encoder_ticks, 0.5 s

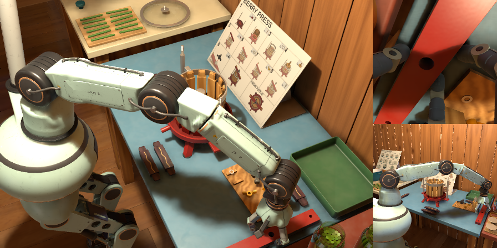R joints 50 68 45 9 61 -144, 414 -530 20, 1 0 -100, -1 100 0, 48, tips 0 -39 147, 31 18 147, -16 13 152. Torso joints 253. Base. Camera -54 -998 1136, 28 62 -73, 91 -42 -1
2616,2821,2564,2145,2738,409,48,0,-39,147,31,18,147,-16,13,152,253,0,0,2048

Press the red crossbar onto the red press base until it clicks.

2617,2827,2560,2138,2739,414,14,0,2,127,-10,-8,122,29,-20,108,253,0,0,2048
